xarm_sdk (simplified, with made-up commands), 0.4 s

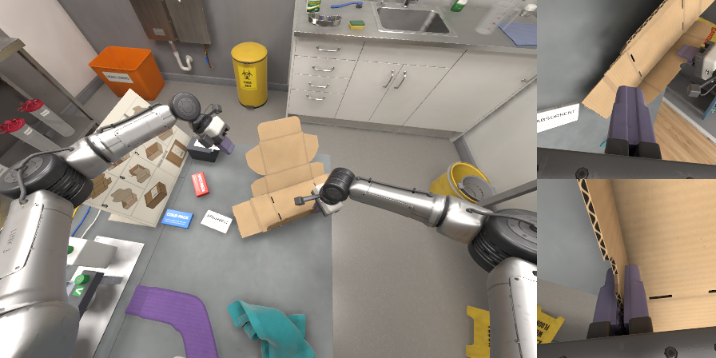R 496 -116 54, -5 9 -99, 83 56 1, 3. L 579 222 207, -5 -60 -80, -6 -79 61, 0. Base. Camera 224 14 695, 48 10 -87, 21 -98 0
right.set_servo_cartesian([496.5, -115.6, 54.4, 179.6, -6.0, 124.3])
right.set_gripper_position(24)
left.set_servo_cartesian([578.7, 222.1, 207.5, 142.7, 0.2, -4.5])
left.set_gripper_position(0)
base.move(0.0, 0.0, 0.0)

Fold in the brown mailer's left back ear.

right.set_servo_cartesian([465.3, -84.7, 50.9, 180.4, -4.4, 101.3])
right.set_gripper_position(13)
left.set_servo_cartesian([612.6, 232.6, 178.4, 137.7, 0.4, -2.5])
left.set_gripper_position(11)
base.move(0.0, 0.2, 0.0)
